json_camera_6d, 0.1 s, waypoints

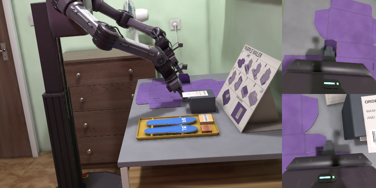R 225 26 1764, 58 79 21, -6 29 -95, 0. L 240 -117 2068, 57 81 12, -6 19 -98, 0. Base. Camera 567, -9 -95 -29
{"right": {"position": [0.225, 0.026, 1.764], "rotation": [0.815, -0.538, -0.214, -0.058, 0.293, -0.954], "gripper": 0.000}, "left": {"position": [0.240, -0.117, 2.068], "rotation": [0.818, -0.553, -0.161, -0.063, 0.193, -0.979], "gripper": 0.000}, "base": [0.000, 0.000, 0.000]}

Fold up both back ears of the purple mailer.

{"right": {"position": [0.225, 0.025, 1.765], "rotation": [0.814, -0.544, -0.204, -0.049, 0.286, -0.957], "gripper": 0.000}, "left": {"position": [0.240, -0.084, 2.047], "rotation": [0.819, -0.557, -0.140, -0.065, 0.152, -0.986], "gripper": 0.000}, "base": [-0.001, -0.001, 0.000]}
